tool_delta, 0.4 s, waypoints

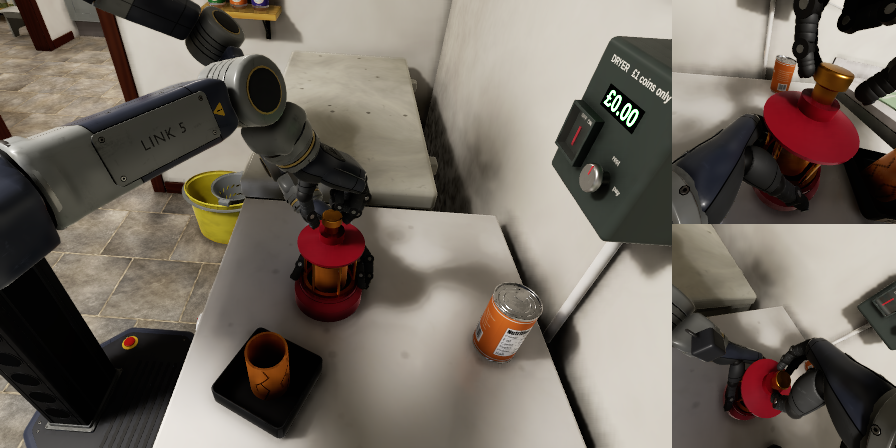R 9 374 442, -1 100 -1, 90 1 44, 33, tips 14 23 124, 24 71 125, 6 71 125, -10 42 59, -22 41 53. L 16 517 448, -7 64 -76, -100 -1 9, 96, tips 16 13 123, 21 -101 126, 5 -107 125, -12 -104 122, -28 -97 106. Base. Camera 556, 3 66 75, 100 -5 0

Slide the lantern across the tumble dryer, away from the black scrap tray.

R498502499499500427501t501500500i500500500m501501500r500499504l500499504 L498501502500500501491t492479504i500509502m500513502r501504501 B500500500
